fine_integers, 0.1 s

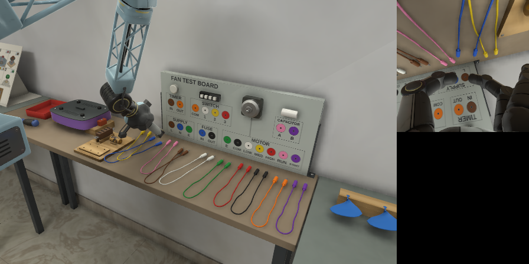R 743 -79 85, 69 -9 -72, 35 91 23, 22, tips 0 -24 158, 30 125 157, 0 21 160, -30 125 157. Camera -171 -590 601, 84 29 -45, 34 -94 2
74279,-7878,8507,5420,23130,1002,2206,0,-2390,15788,3034,12466,15696,0,2146,16003,-3034,12467,15695

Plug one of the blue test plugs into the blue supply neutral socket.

74667,-7886,7074,5623,23147,729,2221,0,-2355,15719,3034,12473,15701,0,2149,16015,-3034,12474,15700
